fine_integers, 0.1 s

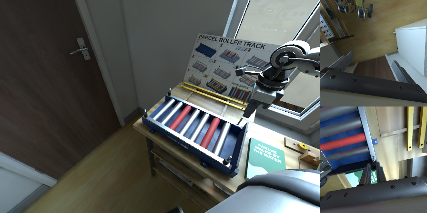R 271 -452 127, 0 0 -100, 51 -86 0, 15. L 360 329 340, 0 0 -100, 0 100 0, 110. Base. Head -23 44. Camera 116 -32 449, 67 -28 -69, -39 -92 0
27075,-45247,12716,30283,8326,-69,1482,35988,32907,33990,-15,31415,-11,11000,0,0,0,-4002,7598

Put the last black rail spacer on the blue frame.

27258,-45154,12398,30284,8315,-17,38,35974,32908,33999,-15,31414,-15,11000,-1,-3,-3,-3992,7597
